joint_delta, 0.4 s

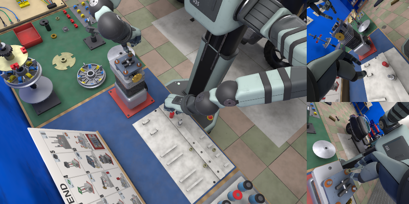R joints 123 -11 24 62 -53 -106 -121, 445 -27 287, 0 0 -100, -91 -41 0, 11, tips 13 23 105, 13 56 106, 5 37 63, -8 33 56. L joints 130 61 34 117 28 -20 -104, 427 221 167, -1 -1 -100, -33 94 -1, 12, tips 12 -22 104, 13 -57 105, 5 -37 62, -8 -34 56. Torso joints 824. Base. Camera 723 452 880, -31 -37 -88, -80 59 4

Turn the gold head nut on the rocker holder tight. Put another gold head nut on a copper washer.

R500500500500500500500499t500500500i500500500m500501499r500500499 L443509406353467359255501t500500500i500500500m500500500r500500500 B500500500
